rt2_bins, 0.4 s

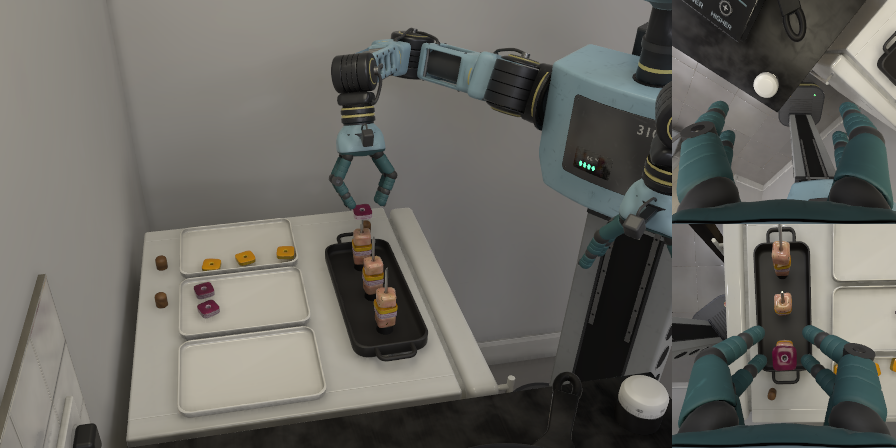R 372 -334 171, 23 33 -91, 81 -59 -1, 38, tips 19 -27 131, 19 27 131, -19 28 131, -19 -28 131. L 399 164 284, 0 0 -100, 0 -100 0, 112, tips 19 66 131, 19 -66 131, -19 -66 131, -19 66 131. Base. Camera 1164 384 837, -59 -59 -56, -70 71 -1

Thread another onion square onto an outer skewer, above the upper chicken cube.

0 128 128 126 128 128 128 217 128 137 128 128 119 128 128 120 128 128 138 128 128 128 128 128 128 128 0 128 128 128 128 128 128 128 128 128 128 128 128 128 128 128
